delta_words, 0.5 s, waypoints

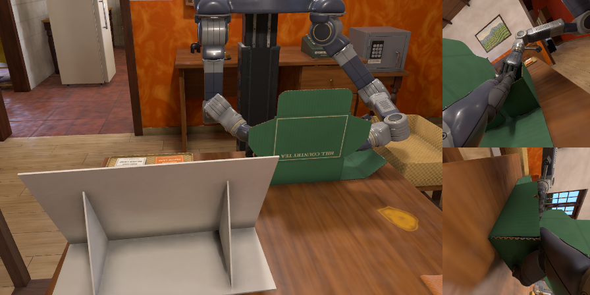R 124 520 954, 11 72 -69, 99 -11 4, 15, tips 7 31 122, 21 60 122, 5 63 123, -13 65 121, -28 68 110. L 324 532 1017, -53 85 0, 83 52 21, 28, tips 51 -105 75, 27 -144 97, 4 -153 102, -17 -145 98, -39 -122 86. Base. Camera 1304, 0 43 90, 100 0 0

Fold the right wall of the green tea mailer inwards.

R up 27 near 3 tipnear 2 ccw 1 tipright 1 open 14t507493502i500508503m500505502r500504501l500504500 L left 10 down 10 near 2 tipaway 1 open 1t502501501i500500500m500500500l498499497 B500500500
